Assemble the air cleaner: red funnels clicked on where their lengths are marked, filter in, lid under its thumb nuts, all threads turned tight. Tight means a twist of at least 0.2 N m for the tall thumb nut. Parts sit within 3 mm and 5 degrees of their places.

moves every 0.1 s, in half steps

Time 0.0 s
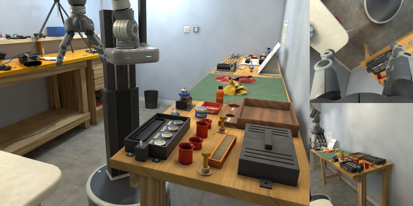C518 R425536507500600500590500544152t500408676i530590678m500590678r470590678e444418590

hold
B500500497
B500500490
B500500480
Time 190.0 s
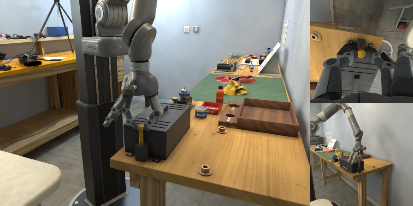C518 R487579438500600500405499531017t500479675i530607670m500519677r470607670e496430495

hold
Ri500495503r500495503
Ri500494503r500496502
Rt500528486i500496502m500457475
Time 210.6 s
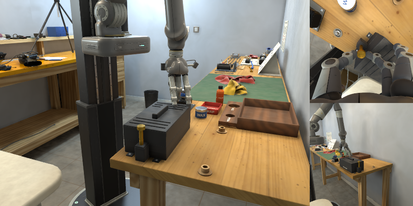C518 R521579517500600500521500402023t500475675i530598675m500522678r470602674e501413526

R500500500501456501500i500502499m500503500r500501499
R499500499500450500500i500505497r500504498
R497500500500460500500i500514492m500502500r500512492
R499500501500464500500t500498500i500516490m500502500r500514491
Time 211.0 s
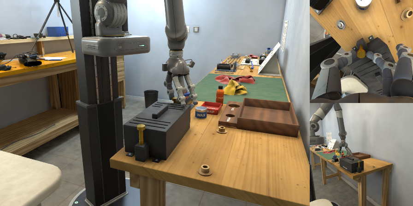C518 R521579517500600500552500415028t500473675i530608670m500525678r470609669e501413524

R500500500500460500500i500516489r500511492
R500500500500468500500i500512490r500508493
R500500500500486500500i500509493r500505496
Rr500506495
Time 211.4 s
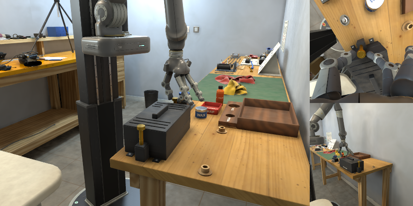C518 R521579517500600500567500426031t500472675i530623658m500526678r470617664e500414523

Ri500503498r500505496
Rr500505496
Rt500507500m500496500r500506495
Rt500509500
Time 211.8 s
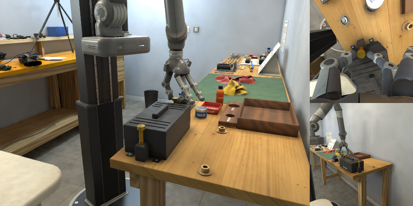C518 R521579517500600500567500426027t500474675i530624658m500524678r470623659e500414523

Rt500504500m500496500
R500498500500504500500t500499500i500501499m500496500
R500498500500512500500t500500501m500499500
R500500500500524500500t500516494i500499501m500478491r500498502
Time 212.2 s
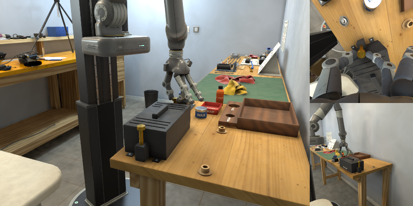C518 R521579517500600500562500421023t500476676i530623658m500522678r470625657e500413524

R500500500500536500500t500531486i500496503m500458477r500495505
R500500500500542500500t500540477i500492506m500446462r500492507
R500500500500544500500i500492506m500446463r500492507
R501498499501544499500i500492506r500492506
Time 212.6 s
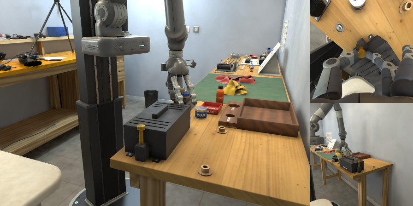C518 R521579517500600500534500406017t500479675i530615664m500520677r470616664e501414525

R501498499500538500500i500492505r500492506
R499498499500530500500t500538479i500492505r500493505
R501498499500520500500i500492505r500493504
R501498499500510500500i500492505r500497502
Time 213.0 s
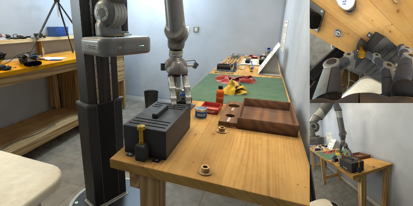C518 R521579517500600500516500401017t500479675i530606671m500520677r470607671e501413526

Ri500492505r500496502
Ri500492504r500495503
hold
Rt500520491i500499500m500469486r500501500
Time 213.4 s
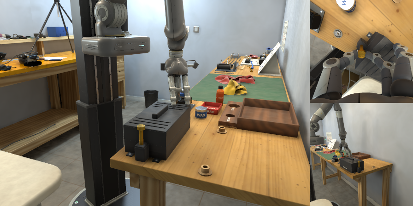C518 R521579517500600500516500401017t500479675i530597675m500520677r470603673e502413526

Rt500501500i500504498m500499500r500504498
Rt500499500m500501500r500503498
Rt500498500m500502500r500501499
Rt500497499m500503499r500501499
